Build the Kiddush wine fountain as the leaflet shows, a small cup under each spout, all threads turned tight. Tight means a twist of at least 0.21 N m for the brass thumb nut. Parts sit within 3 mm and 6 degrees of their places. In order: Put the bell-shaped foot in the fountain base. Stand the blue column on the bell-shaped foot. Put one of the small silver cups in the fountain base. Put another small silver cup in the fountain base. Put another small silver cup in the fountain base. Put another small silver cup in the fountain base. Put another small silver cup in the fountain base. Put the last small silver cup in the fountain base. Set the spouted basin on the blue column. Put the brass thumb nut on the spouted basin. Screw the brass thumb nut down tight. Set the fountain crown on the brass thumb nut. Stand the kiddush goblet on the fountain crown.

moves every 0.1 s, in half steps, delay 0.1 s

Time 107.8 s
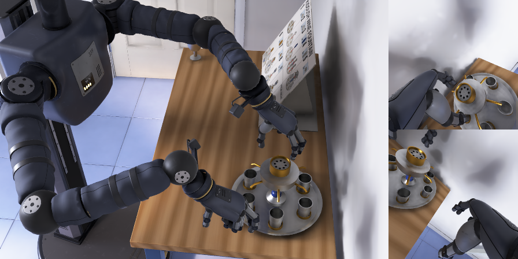C542 R513735421499600496600501492090t515494624i523599626m506599625r490540566l479539559e413705409 L547725474500600500411500545073t515497624i524410625m507409625r490460561l479461555e505691561

L463484626500530507500r500500502l500500502e525508642
L460492627500534507500r500500502
L460496627500534507500r500500502l500500502
L459502628500536507500r500500502l501500502
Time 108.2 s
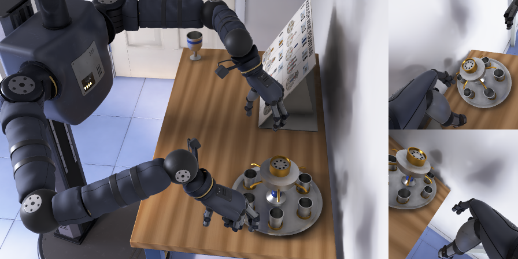C542 R513735421498600496600501492090t515494624i523599626m506599625r490540566l479539559e413705409 L539722500496600500423497563074t515498624i524409625m507408625r490460563l478461557e510693590

L460502629500538507500r500500502
L462504628500538507500r500500502
L460508627499538509500l500500501
L460510627499540509500
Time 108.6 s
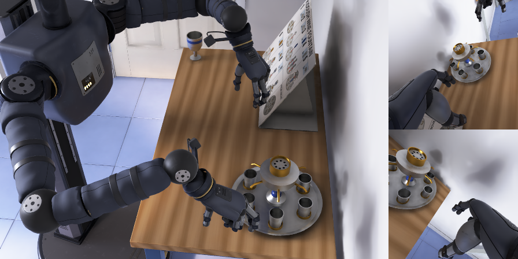C542 R513735421498600496600501492090t515494624i523599626m506599625r490540566l479539559e413705409 L531722527492600501442495582074t515498624i524409625m507408625r490460566l479461559e505697618

L462510628499540509500e433498612
L462510628499540509500e426490605
L460510627499542509500
L460514627500542507500
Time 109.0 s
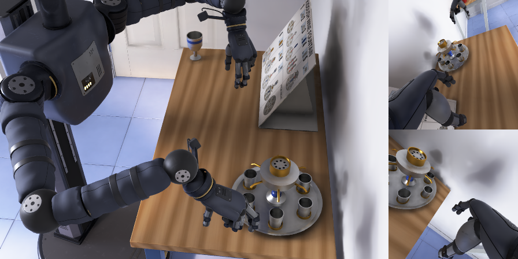C542 R513735421498600496600501492090t515494624i523599626m506599625r490540566l479539559e413705409 L522724554488599502468494595074t515498624i524409625m507408625r490460566l479461560e491697643

L461514625498540506500
L463516626497540508500
L462516628499540509500
L462518628499540509500
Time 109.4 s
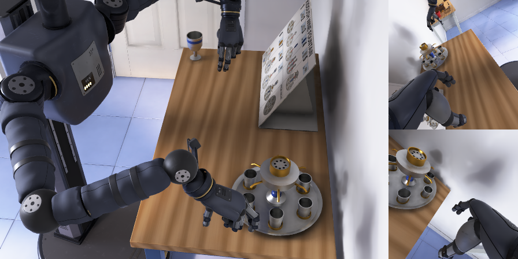C542 R513735421498600496600501492090t515494624i523599626m506599625r490540566l479539559e413705409 L514727581485599505498495600074t515498624i524409625m507408625r490460566l479461560e474693659

L461518625500538507500
L461520625500538507500
L460522627500536507500
L462524628500536507500
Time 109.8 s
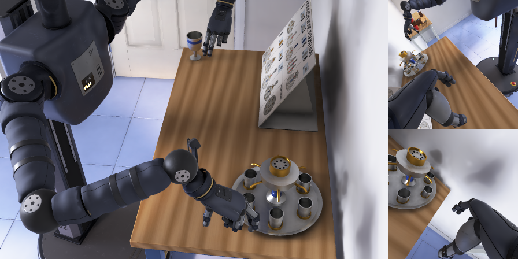C542 R513735421498600496600501492090t515494624i523599626m506599625r490540566l479539559e413705409 L505731607482598509525496597074t515498624i524409625m507408625r490460566l479461560e459687667

L463526626498534506500e456478513
L462528623498532506500e460486511
L464528615501528506500
L468530603501524506500
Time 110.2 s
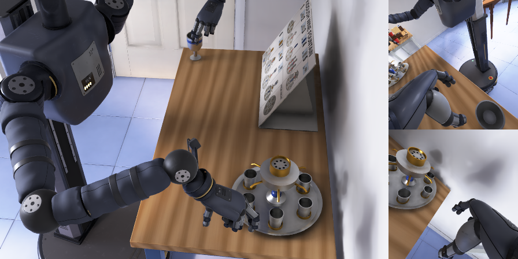C542 R513735421498600496600501492090t515494624i523599626m506599625r490540566l479539559e413705409 L497736633481598511547499588074t515498624i524409625m507408625r490460566l479461560e449682670

L476530577499518504500
L486526549500512503500
L494516523
L497506508
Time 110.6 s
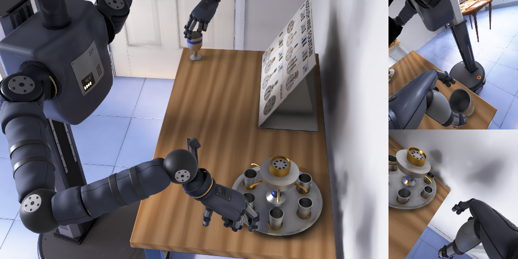C542 R513735421498600496600501492090t515494624i523599626m506599625r490540566l479539559e413705409 L493742648480597513557500582074t515498624i524409625m507408625r490460566l479461560e445680670

hold
hold
L500516500t500495500i500505500m500505500
L500532500
L500532500502502501500t500495500i500505500m500505500
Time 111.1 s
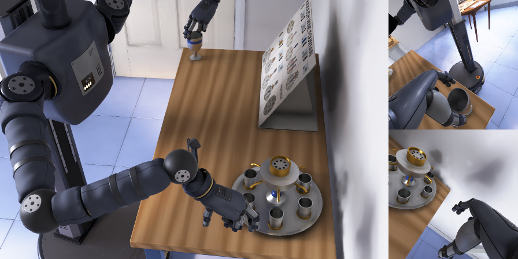C542 R513735421498600496600501492090t515494624i523599626m506599625r490540566l479539559e413705409 L493743648480597514557500582072t515497624i524410625m507410625r490460566l479461560e445680670

L500520500t500495500i500505500m500505500
L500510500t500495500i500505500m500505500
L500502500t500496500i500505500m500505500
Lt500496500i500505500m500505500
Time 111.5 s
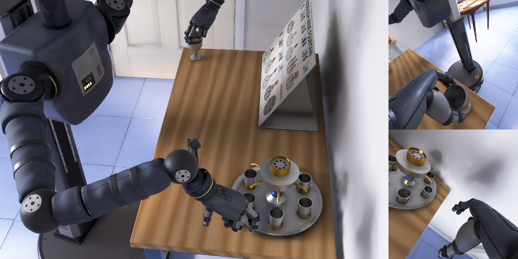C542 R513735421498600496600501492090t515494624i523599626m506599625r490540566l479539559e413705409 L493748648480597515558500581059t515490624i524417625m507417625r490460566l479461560e447680670

Lt500499500i500501500m500501500
Lt500492500i499503500m500502500r500500499l500499499
Lt501485499i499506500m500505499r500500497l501500497
Lt501481498i499508499m500508498l501500497
L500496500t501483498r500500497l501499497
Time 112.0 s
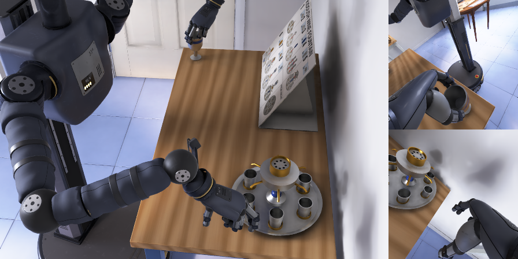C542 R513735421498600496600501492090t515494624i523599626m506599625r490540566l479539559e413705409 L493748648480597515558500581055t515488625i524419626m507418626r490460564l479461558e447680670

L501480496500496500500t501482498i499510499m499510498r500500497l501499497
L505462486500494500500
L511452461500488500500r500500497l500500498
L521448434500482500500
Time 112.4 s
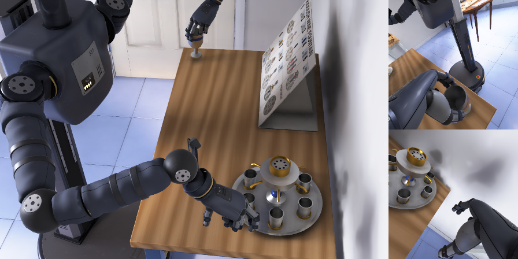C542 R513735421498600496600501492090t515494624i523599626m506599625r490540566l479539559e413705409 L494743646479597514555500583054t515488625i524419625m506419625r490460561l479460554e446680670

L531448406500474500500r500499497l500500498
L536452390500468500500
L537454384500466500500
L537458384498464499500r500499498l500499499
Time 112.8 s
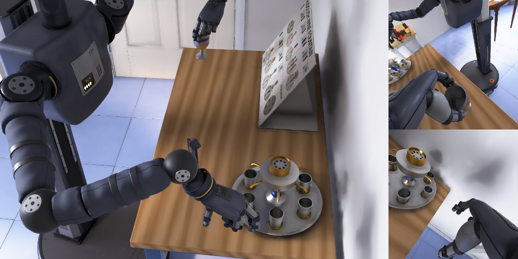C542 R513735421498600496600501492090t515494624i523599626m506599625r490540566l479539559e413705409 L500732626477597510538499593054t515488625i524419625m506419625r490459558l479460552e450682669

L537460381498462499500
L538462379500460500500
L538464379500458500500m501508498r499499499l500499499
L538468379498458499500
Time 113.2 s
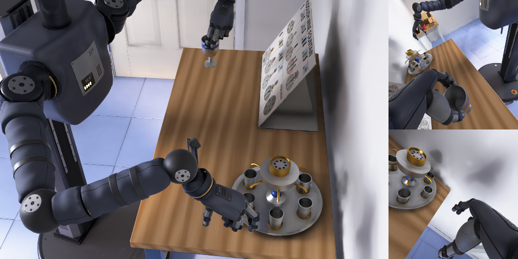C542 R513735421498600496600501492090t515494624i523599626m506599625r490540566l479539559e413705409 L508724600475597504511499599054t515488625i524419625m506420625r490458556l478459551e460687666

L539468378498456499500
L539468378498456499500
L539470378498456499500
L538472377498456499500e574510442
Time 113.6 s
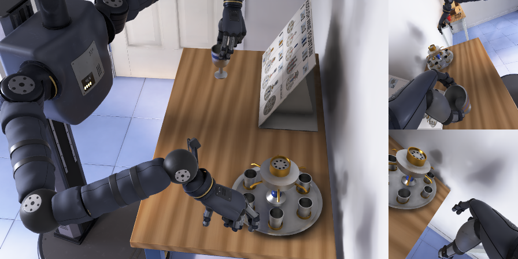C542 R513735421498600496600501492090t515494624i523599626m506599625r490540566l479539559e413705409 L516717574475597496480499598054t515488625i524420625m506419625r490457556l478458551e474693658

Re500498500 L538472377498454499500e574504435
L539472378501454498500e574500425
L539474378501456498500
L541476376500456497500
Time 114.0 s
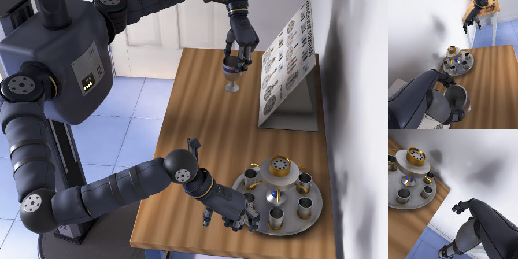C542 R513735421499600496600501492090t515494624i523599626m506599625r490540566l479539559e413705409 L523712551477597489453499588054t515488625i524420625m506419625r490457556l478458551e490695644

L541476376500456497500
L539478375500456497500
L539480375501456498500
L539482375500458500500
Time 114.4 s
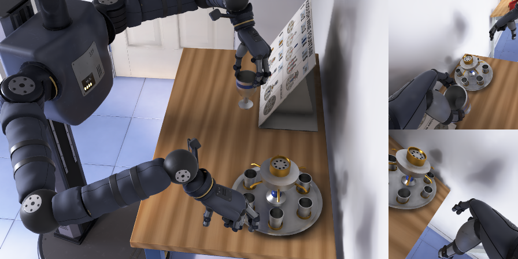C542 R513735421498600496600501492090t515494624i523599626m506599625r490540566l479539559e413705409 L532707522483597482425499567054t515488625i524420625m506419625r490457556l478458551e504692622

L541484376500460497500
L541486376500462497500e516464369
L540488373501462498500e504462362
L539492375501464498500e491466360
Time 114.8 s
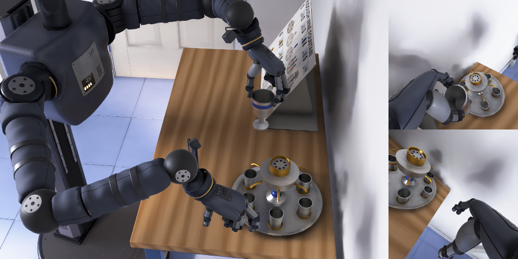C542 R513735421498600496600501492090t515494624i523599626m506599625r490540566l479539559e413705409 L541703495488597478410499543054t515488625i524420625m506419625r490457556l478458551e510686595

L537500384500468497500
L534506399501472496500
L526516427502480497500
L516522457501486498500
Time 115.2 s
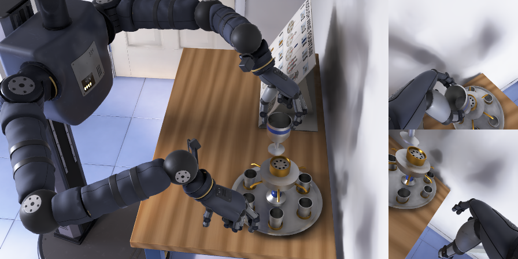C542 R513735421498600496600501492090t515494624i523599626m506599625r490540566l479539559e413705409 L548703471493597476403499523054t515488625i524420625m506419625r490457556l478458551e506680567

L510518483
hold
L502500504500500497500
hold
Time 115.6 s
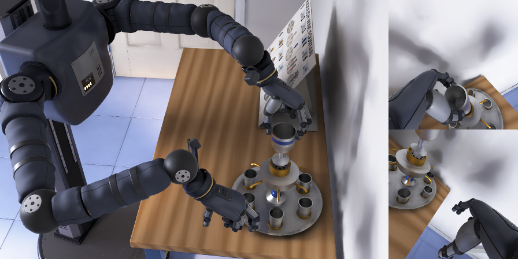C542 R513735421498600496600501492090t515494624i523599626m506599625r490540566l479539559e413705409 L549706467494597476402499519054t515488625i524420625m506419625r490457556l478458551e504680559

hold
L500506500
L502514501500498500500
L502518501
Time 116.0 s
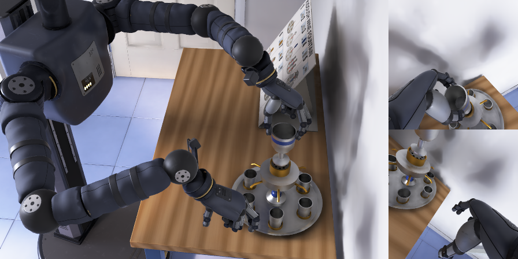C542 R513735421498600496600501492090t515494624i523599626m506599625r490540566l479539559e413705409 L549707468495597476402500519054t515488625i524420625m506419625r490457556l478458551e504681559

L500514500
L499510502
L499506502
L500504500
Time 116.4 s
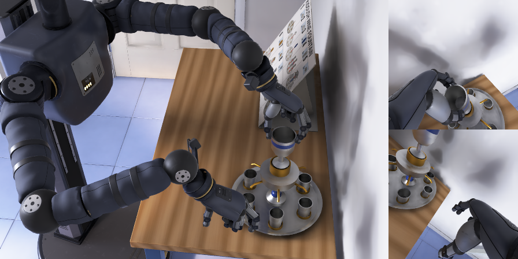C542 R513735421498600496600501492090t515494624i523599626m506599625r490540566l479539559e413705409 L550710468495597476402500518054t515488625i524420625m506419625r490457556l478458551e504683560

hold
hold
hold
hold
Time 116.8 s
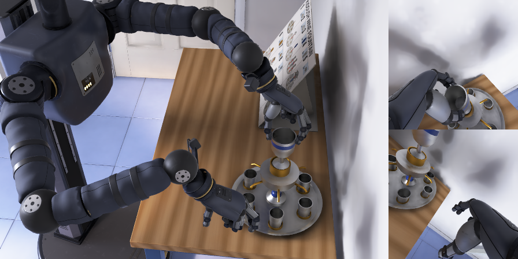C542 R513735421498600496600501492090t515494624i523599626m506599625r490540566l479539559e413705409 L550711468495597476402500518054t515488625i524420625m506419625r490457556l478458551e504683560

Lt501484498i499508499m500507499
L499500502t500493500i500503500m500503500
Lt500501500i500499500m500499500
L499498502t500502500i500498500m500498500
L499482502t500503500i500497500m500497500
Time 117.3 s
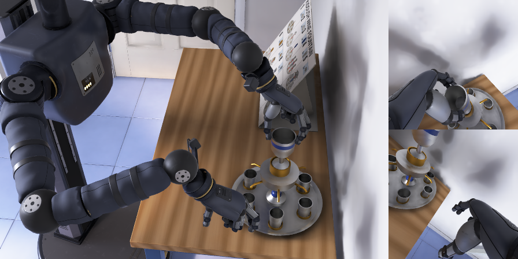C542 R513735421498600496600501492090t515494624i523599626m506599625r490540566l479539559e413705409 L550711468495597476402500518056t515489625i524419626m506418625r490457556l478458551e504683560

L498464503t500504500i500496500m500496500
L487454518t500507500i500493500m500493500r500500503l500501503
L475454538t500505500m500494500r500501503e512476541
L459458567r500502507l501502506e520480574
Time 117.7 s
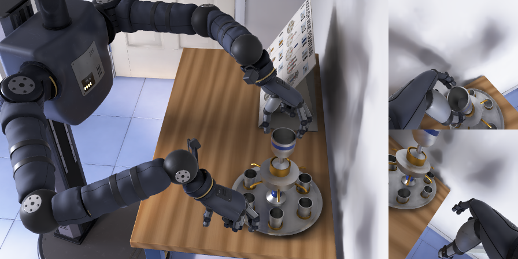C542 R513735421498600496600501492090t515494624i523599626m506599625r490540566l479539559e413705409 L548705469495597476402500518066t515494625i524413626m506413625r490458556l478459551e504680561

L447466587r500501504l501501503
L438474599l500500503
L436484599r500500502l500500502
L439494591
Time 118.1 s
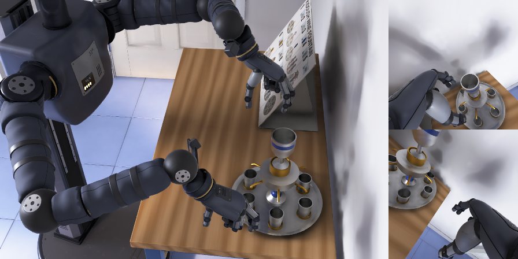C542 R513735421498600496600501492090t515494624i523599626m506599625r490540566l479539559e413705409 L538697486496597475402501518072t515497625i524410626m506410625r490459562l478460556e509678579

L447500580r500500502
L461504561r500500502l501500501e499504559
L472508542e498500540
L485506521l501500501
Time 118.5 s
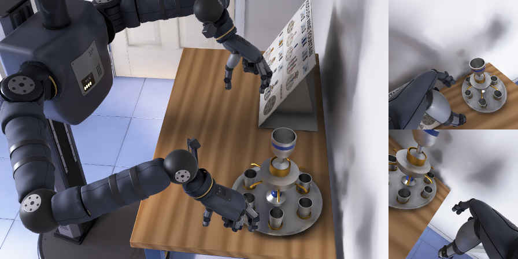C542 R513735421498600496600501492090t515494624i523599626m506599625r490540566l479539559e413705409 L527697502496597475402501518072t515497625i524410626m506410625r490459564l478460558e510680595

Lr500501501
hold
hold
hold
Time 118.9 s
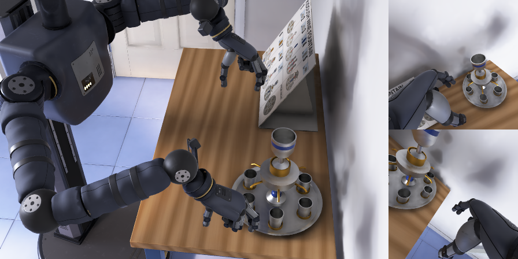C542 R513735421498600496600501492090t515494624i523599626m506599625r490540566l479539559e413705409 L525697505496597475402500518072t515497625i524410626m506410625r490460566l479460559e509680597

hold
hold
hold
hold
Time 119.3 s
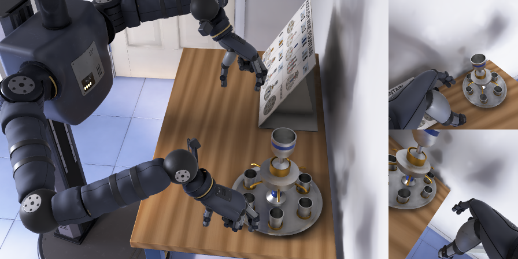C542 R513735421498600496600501492090t515494624i523599626m506599625r490540566l479539559e413705409 L525697505495597476402500518072t515497625i524410626m506410625r490460566l479460559e509680597

hold
hold
hold
hold
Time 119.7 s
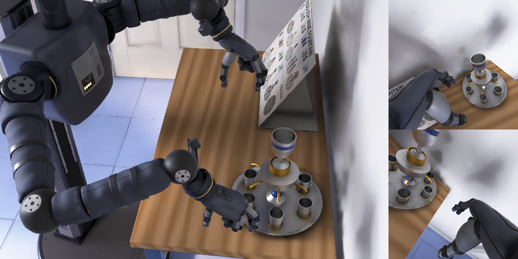C542 R513735421498600496600501492090t515494624i523599626m506599625r490540566l479539559e413705409 L525697505495597476402500518072t515497625i524410626m506410625r490460566l479460559e509680597

done
